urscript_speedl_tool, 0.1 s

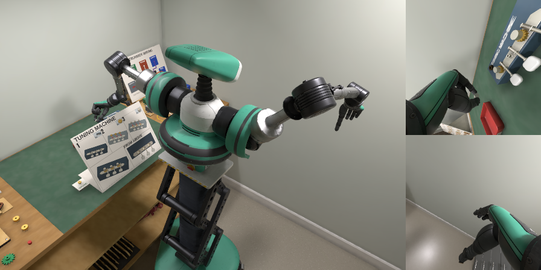R 621 674 967, 0 100 0, 60 0 80, 96, tips 15 -12 123, 21 106 124, 4 106 125, -13 107 122, -28 104 102. L -590 1007 1372, -41 71 -57, 81 0 -58, 1, tips 15 -35 124, 16 -58 126, 7 -44 68, -10 -41 60, -21 -41 55. Base. Camera 1092, 3 62 78, 100 -5 0

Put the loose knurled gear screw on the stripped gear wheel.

speedl(in_tool([0.000, 0.000, 0.000, 0.00, 0.00, 0.00]), a=5) # right
rq_move(0) # right
set_thumb([0.000, 0.000, 0.000]) # right
set_index([0.000, 0.000, 0.000]) # right
set_middle([0.000, 0.000, 0.000]) # right
set_ring([0.000, 0.000, 0.000]) # right
set_little([0.000, 0.000, 0.000]) # right
speedl(in_tool([-0.031, 0.001, -0.028, 0.00, 0.00, 0.00]), a=5) # left
rq_move(255) # left
set_thumb([0.000, 0.000, 0.000]) # left
set_index([0.000, 0.000, 0.000]) # left
set_middle([0.000, 0.000, 0.000]) # left
set_ring([0.000, 0.000, 0.000]) # left
set_little([0.000, 0.000, 0.000]) # left
set_base([0.000, 0.000, 0.00])
